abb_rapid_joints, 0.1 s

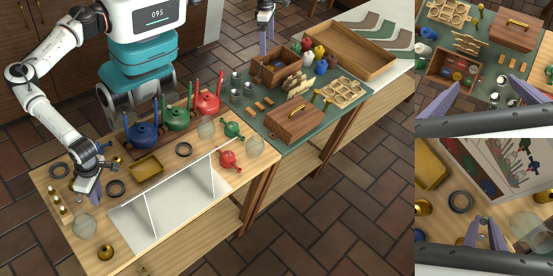R joints 78 65 -91 76 -92 77 -29, 488 -478 33, 0 0 -100, 64 -77 1, 22. L joints 109 96 -88 128 -92 100 -120, 345 443 229, 22 13 -97, 50 -87 0, 128. Torso joints 377. Base. Camera 1107 -633 1059, -45 47 -76, 63 77 10
T_ROB_R: MoveAbsJ [77.9,65.0,-90.5,75.9,-92.5,77.3,-28.8], vmax, fine, tool0;
T_ROB_R: g_MoveTo 21.7;
T_ROB_L: MoveAbsJ [108.5,95.7,-87.9,127.9,-92.2,100.3,-119.7], vmax, fine, tool0;
T_ROB_L: g_MoveTo 128.0;
Set_torso [376.6];
Set_base [0.0,0.0,0.0];

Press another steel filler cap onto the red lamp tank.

T_ROB_R: MoveAbsJ [80.1,65.9,-89.4,83.3,-92.8,81.1,-20.9], vmax, fine, tool0;
T_ROB_R: g_MoveTo 11.8;
T_ROB_L: MoveAbsJ [108.5,95.7,-87.9,127.8,-92.2,100.3,-119.7], vmax, fine, tool0;
Set_base [-0.2,0.0,0.0];
